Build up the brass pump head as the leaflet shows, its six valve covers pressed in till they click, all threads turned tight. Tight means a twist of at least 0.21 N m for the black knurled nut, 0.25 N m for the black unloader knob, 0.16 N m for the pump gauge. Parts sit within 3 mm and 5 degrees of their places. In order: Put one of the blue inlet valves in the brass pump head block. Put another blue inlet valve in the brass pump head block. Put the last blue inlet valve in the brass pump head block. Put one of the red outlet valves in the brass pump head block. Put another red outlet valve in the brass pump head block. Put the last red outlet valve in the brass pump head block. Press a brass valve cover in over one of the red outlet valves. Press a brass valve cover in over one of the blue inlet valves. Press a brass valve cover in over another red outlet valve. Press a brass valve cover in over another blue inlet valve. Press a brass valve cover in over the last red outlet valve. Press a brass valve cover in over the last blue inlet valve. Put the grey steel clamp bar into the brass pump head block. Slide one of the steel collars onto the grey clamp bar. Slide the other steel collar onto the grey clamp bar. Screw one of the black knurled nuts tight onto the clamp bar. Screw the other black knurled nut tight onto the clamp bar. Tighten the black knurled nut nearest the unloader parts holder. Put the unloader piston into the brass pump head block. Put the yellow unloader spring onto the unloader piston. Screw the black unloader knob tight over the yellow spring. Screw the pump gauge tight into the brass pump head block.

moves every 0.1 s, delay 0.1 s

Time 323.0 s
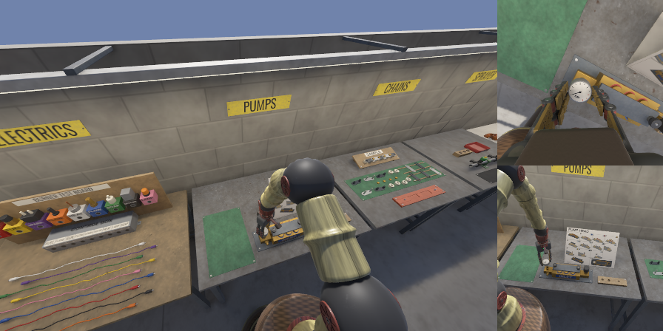C544 R521734357500600499569500572050e531573309

hold
hold
hold
hold
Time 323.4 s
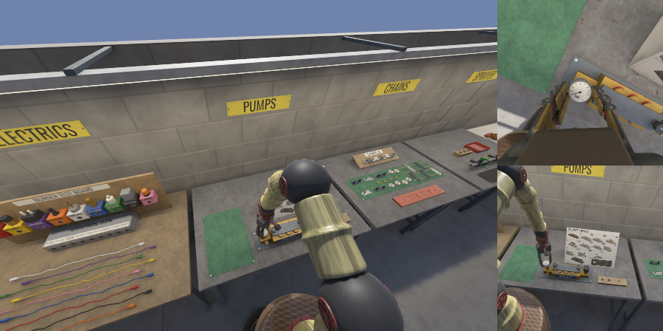C544 R521736357500600500569500572050e531573310

hold
R502498499
R503498499
R503498499
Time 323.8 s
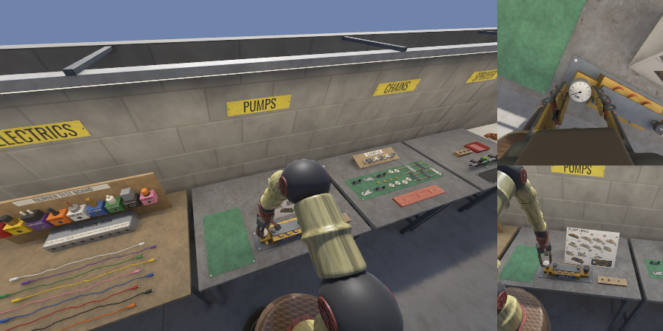C544 R521736357500600500569500572050e531573310

hold
Re500501509
hold
hold
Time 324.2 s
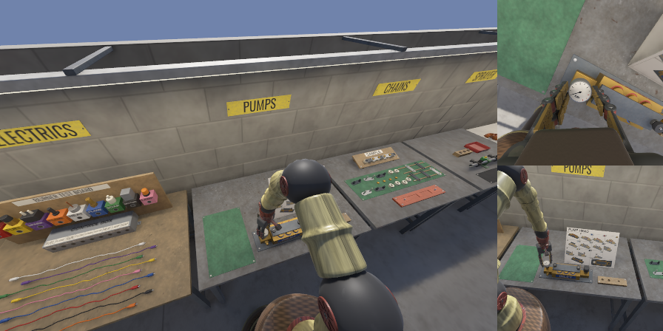C544 R521736357500600500569500572050e531573311

R502500500500497500500
R503501500500494500500
R503502499
R502503499
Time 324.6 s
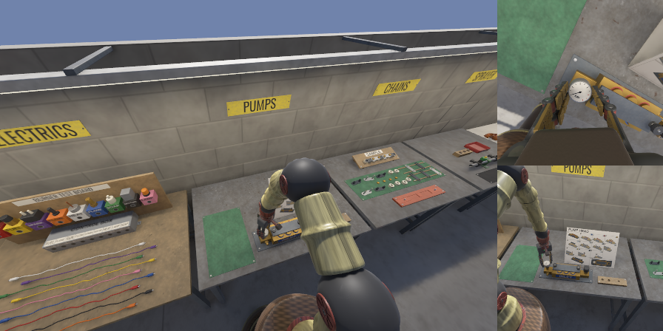C544 R522737357500600499565500576050e531574312

R501503499
R501503499
hold
hold
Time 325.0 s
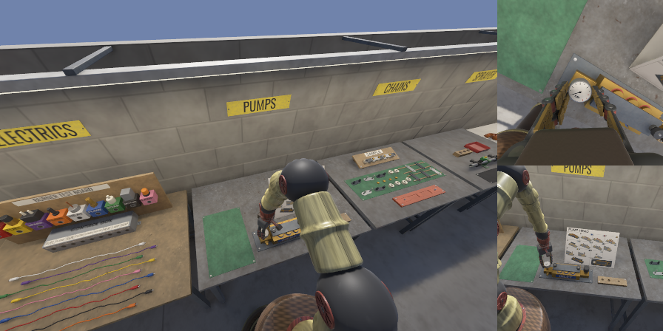C544 R522739357500600499565500576050e531575313

R501500499500524500500
R501500499500548500500
R501500499501561500500
R501500499501561500500
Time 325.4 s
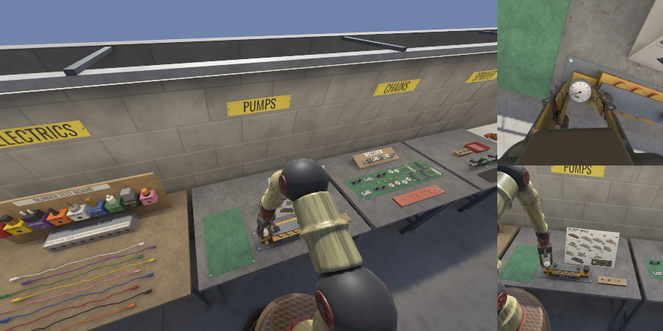C544 R522739358500600499590500543050e531575313

R501500499500562500500
R501500499500562500500
R501500499500562500500
R501500499500562500500
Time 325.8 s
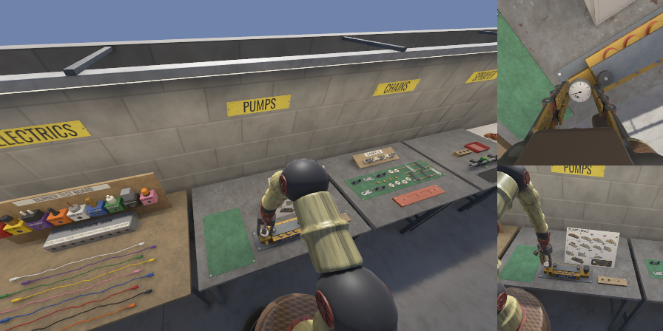C544 R522739358500600499592500460050e531575313

R501500499500562499500
R501500499500562499500
R501500499500562499500
R501500499500563500500
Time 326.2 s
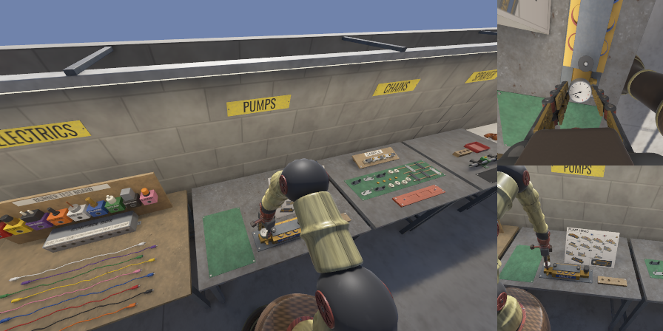C544 R522739358500600500529500404050e531575313

R501500499500563500500
R501500499500558500510
R501500499500538500507
R501500499500516500500
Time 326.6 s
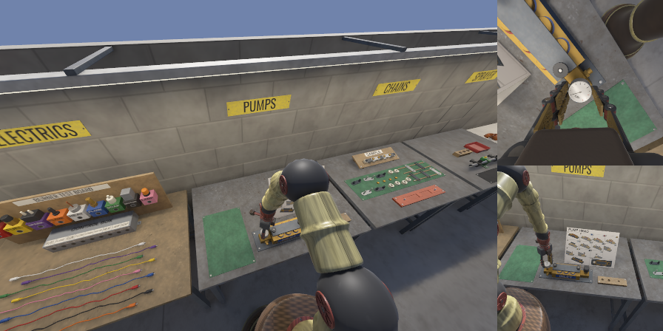C544 R522739358500600500450500413050e531575313

hold
hold
hold
hold
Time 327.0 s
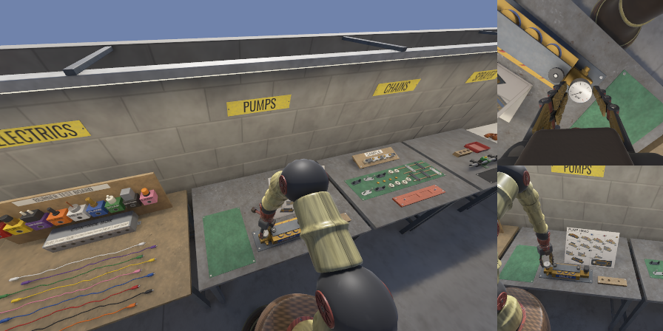C544 R522739357500600500445500416057e531575313

hold
hold
hold
R500498499
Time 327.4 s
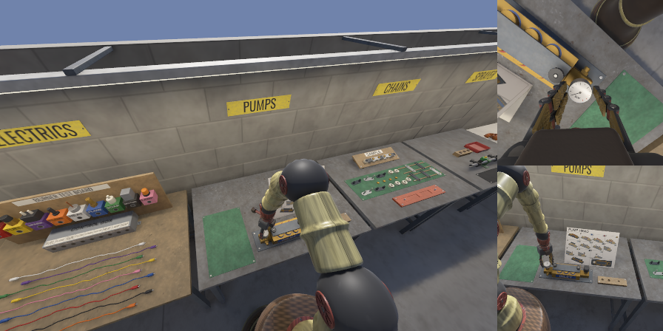C544 R522739357500600500445500416057e531575313

hold
hold
R501499498
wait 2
R501498499500478500500
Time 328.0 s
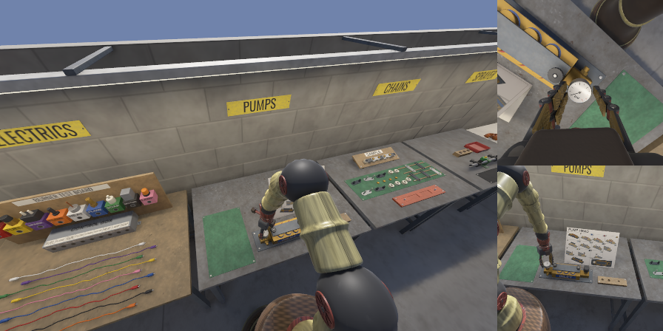C544 R522739357500600500445500416057e531575313

R501498499500455500500
R501498499500443500500
R501498499500442500500
R501498499500442500500
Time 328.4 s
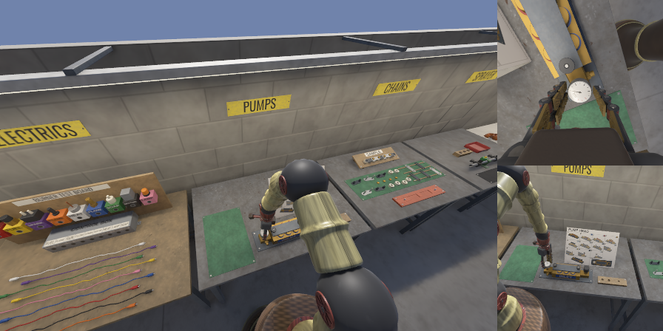C544 R522739357500600500512500401057e531575313

R501498499500442500500
R501499499500442500500
R501499499500441501500
R501499499500441501500
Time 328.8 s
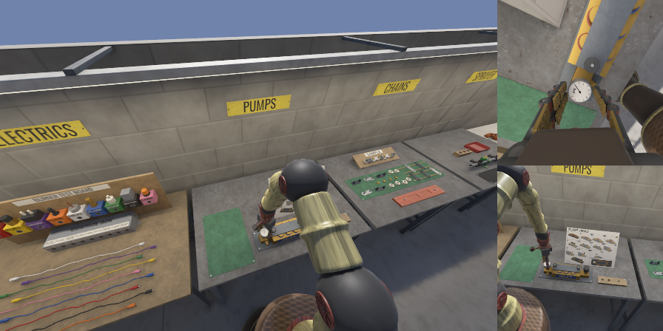C544 R522739357500600500581500441057e531575313

R501498499500442500500
R501498499500442500500
R500498499500442500500
R500498499500442500500
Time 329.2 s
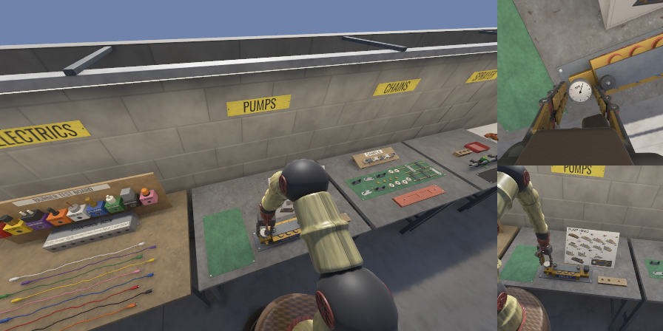C544 R522739357500600499598500518057e531575313

R501498499500442500500
R501498500500442500500
R501499500500442500500
R501499499500442500500
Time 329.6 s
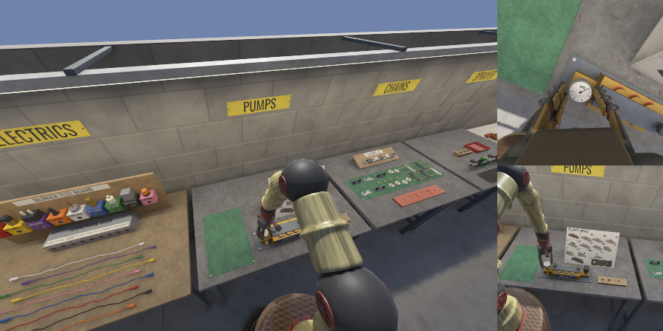C544 R522739357500600499554501584057e531575313

R501499499500442501500
R501498499500442501500
R501498499501442500500
R500498499501442500500
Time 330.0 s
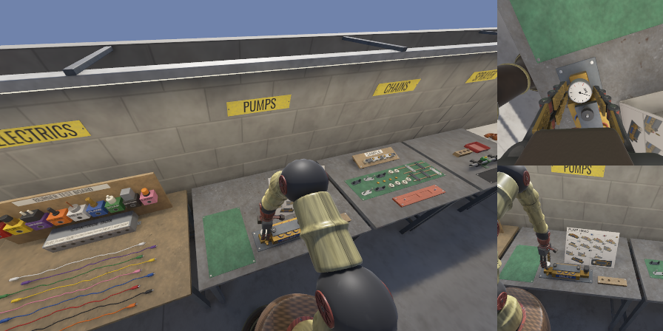C544 R522739357500600499475501597057e531575313

R500498499500446500460
R501498499500465500460
R501499499500485500460
hold
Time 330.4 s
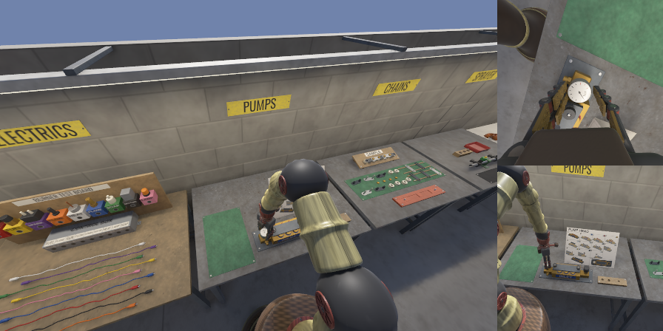C544 R522739357500600500430500572057e531575313

hold
R501498499500501500460
R500498499500500500490
R501498499500500501490
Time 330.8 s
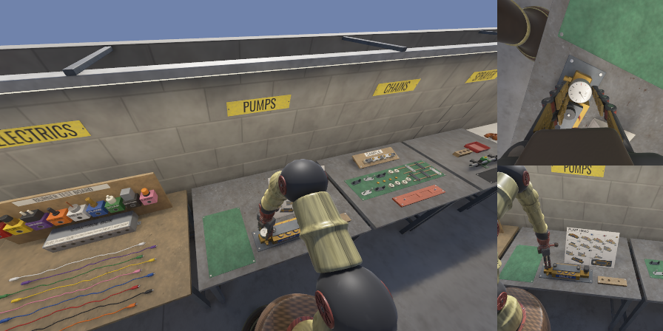C544 R522739357500600499430501572051e531576313

R501498499500500501490
hold
R500498499501504500500
R500498499501523500500
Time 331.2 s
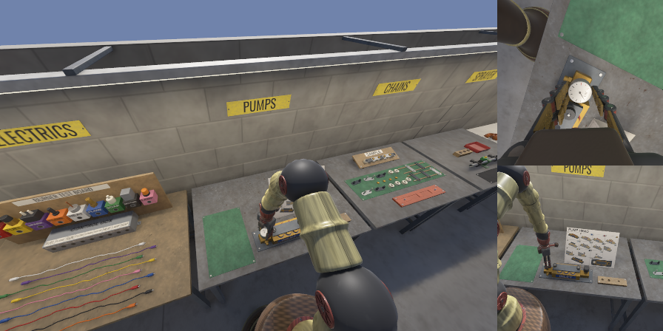C544 R522739357500600499431501573050e531576313

R500498499501544500500
R500498499500556500500
R501498499500558500500
R501498499500559500500
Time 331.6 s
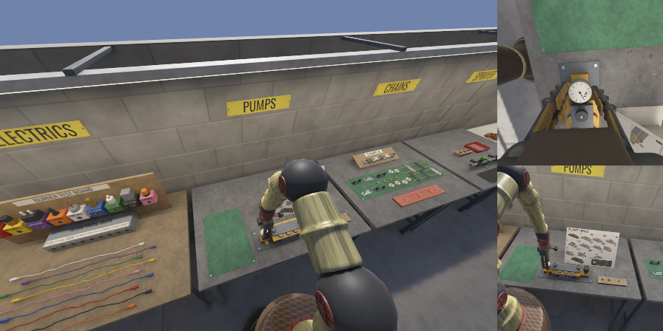C544 R522739357500600499494501600050e531576313

R501498499500559500500
R500498499500558500500
R500498499500558500500
R500498499500558500500
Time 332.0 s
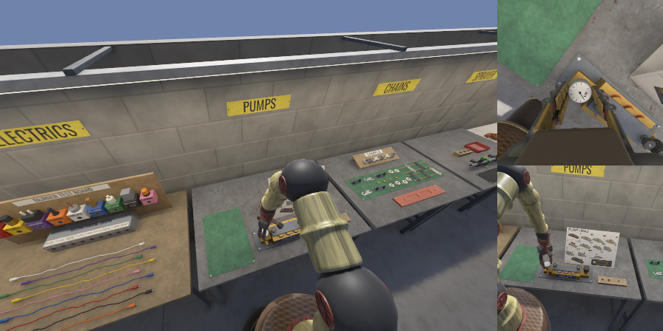C544 R522739357500600499569501573050e531576313

R500498498500558500500
R500498498500558500500
R500498498500559499500
R500498498500559499500
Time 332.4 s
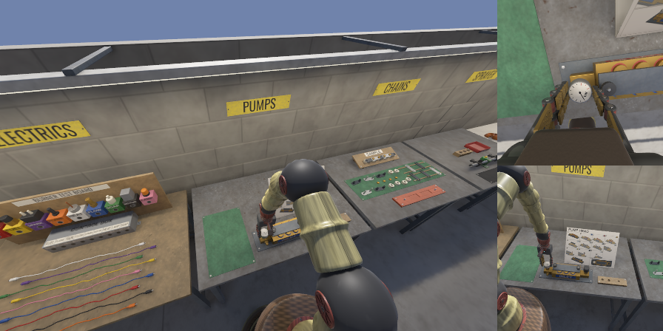C544 R522739357500600499600500499050e531576313

R500498498500558499500
R500498499500558499500
R500498499500558499500
R499498499500558499500
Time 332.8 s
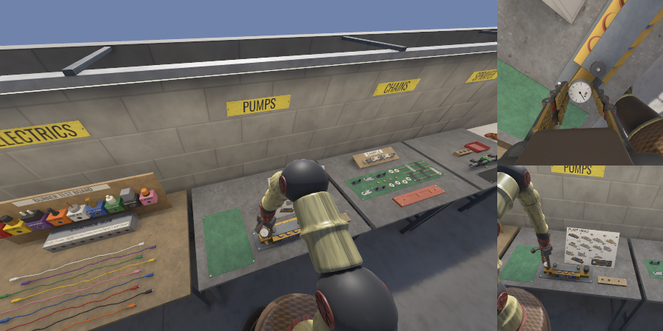C544 R522739357500600500568500426050e531576313

R499498499500558500500
R499498499499558500500
R499498499499558500500
R499498499499558500500
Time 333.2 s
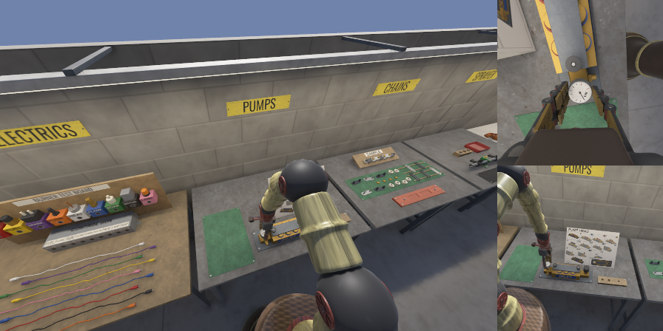C544 R522740357500600500493500400050e530576313

R499498499500555501510
R499498499500536501507
hold
hold
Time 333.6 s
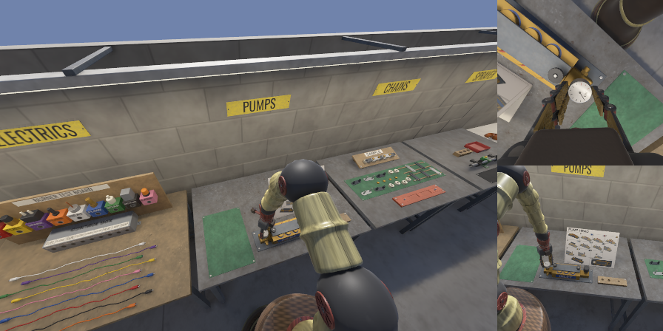C544 R522740357500600500443500418051e530576313

R500498499
R502499499499500500500
hold
hold
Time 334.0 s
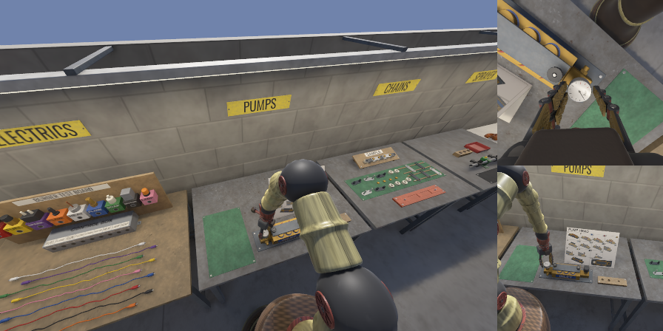C544 R522739357500600499444499417057e531576313

hold
hold
R500498499501477500500
R501498499501455501500
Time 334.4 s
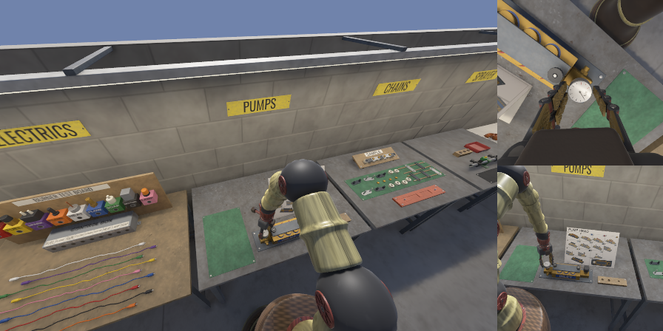C544 R522739357500600499452500412057e531576313

R501498498500443501500
R501498498500442500500
R501498499500441500500
R501498499500442500500
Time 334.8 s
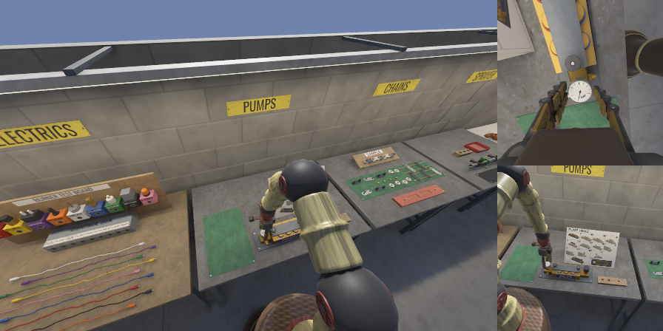C544 R522739357500600500531500405057e531576313

R501499499500442500500
R501499499500442500500
R501498499500442500500
R501498499500442500500
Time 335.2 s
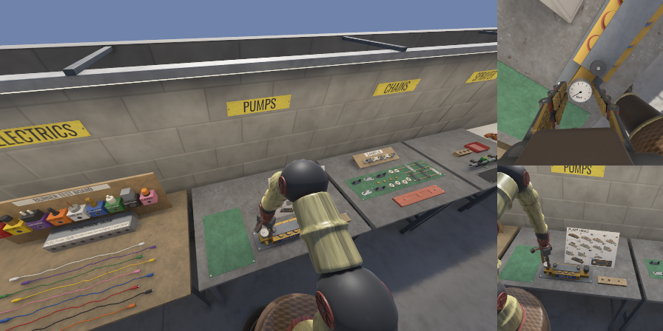C544 R522739357500600499590500457057e531576313

R501498499500442500500
R501499499500442500500
R501498499500442500500
R501498499500441500500
